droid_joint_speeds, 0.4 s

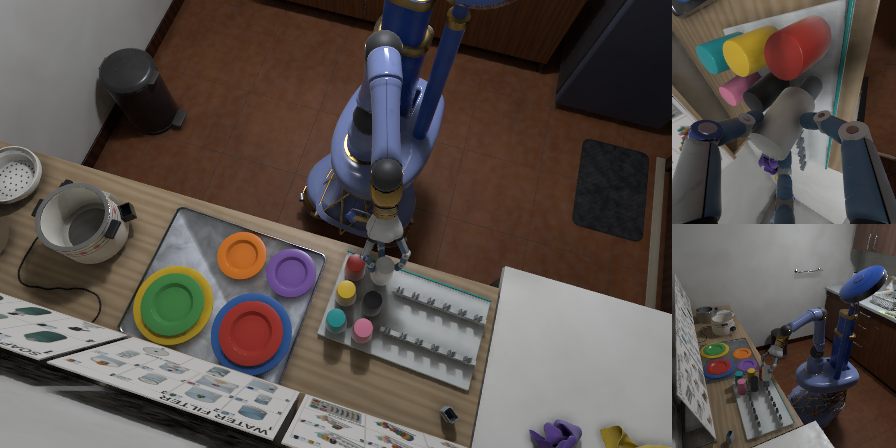R joints 12 -1 36 101 4 45 -126, 510 217 142, 51 27 -82, -77 57 -29, 50, tips 0 -35 147, 25 14 145, -30 19 147. Torso joints 271. Base. Camera 851 232 1282, -32 -14 -94, -41 91 1

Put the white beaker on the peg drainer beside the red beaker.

[-0.01, 0.08, 0.00, 0.07, -0.02, -0.06, 0.02, 0.70, 0.000, 0.005, 0.000, -0.007, -0.007, -0.002, 0.006, -0.002, -0.003, 0.000, 0.000, 0.000, 0.000]
